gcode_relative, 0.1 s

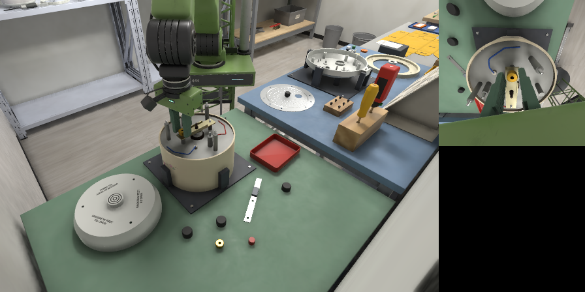R 794 -83 151, 0 0 -100, -58 -81 0, 26. Base. Camera 1347 -14 585, -75 4 -66, 5 100 0

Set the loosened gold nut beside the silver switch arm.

G91 G1 X0.0 Y0.0 Z0.0 A0.0 B0.0 C-0.1 S9.7
